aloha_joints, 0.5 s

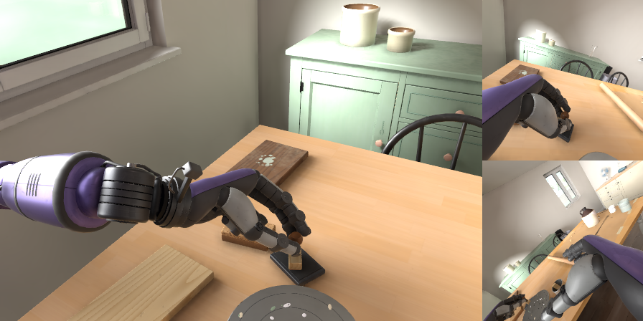R joints 13 25 -12 137 43 -56 76, 646 -95 261, 15 95 -27, 99 -16 -1, 168, tips 26 -18 216, 37 182 218, 7 183 219, -22 184 213, -49 181 180. L joints 4 54 -14 129 4 -65 123, 751 488 82, 67 -41 -62, -52 -86 0, 18, tips 26 -58 217, 42 -102 220, 11 -102 219, -18 -75 98, -39 -73 89. Torso joints 396. Camera 528 -80 632, 18 83 -52, 97 -23 -3
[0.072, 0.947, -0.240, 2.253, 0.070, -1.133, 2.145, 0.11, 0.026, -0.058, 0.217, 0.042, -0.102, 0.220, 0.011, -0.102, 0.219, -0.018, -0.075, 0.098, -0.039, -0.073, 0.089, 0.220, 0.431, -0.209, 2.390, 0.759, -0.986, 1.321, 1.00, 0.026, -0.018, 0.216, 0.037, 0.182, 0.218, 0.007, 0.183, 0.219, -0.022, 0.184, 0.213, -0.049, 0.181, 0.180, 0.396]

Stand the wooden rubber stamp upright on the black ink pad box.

[0.073, 0.947, -0.242, 2.253, 0.071, -1.134, 2.144, 0.15, 0.026, -0.054, 0.217, 0.042, -0.107, 0.219, 0.011, -0.106, 0.219, -0.019, -0.075, 0.098, -0.038, -0.073, 0.089, 0.220, 0.431, -0.209, 2.390, 0.760, -0.985, 1.321, 1.00, 0.026, -0.018, 0.216, 0.037, 0.182, 0.218, 0.007, 0.183, 0.219, -0.022, 0.184, 0.213, -0.049, 0.181, 0.180, 0.396]
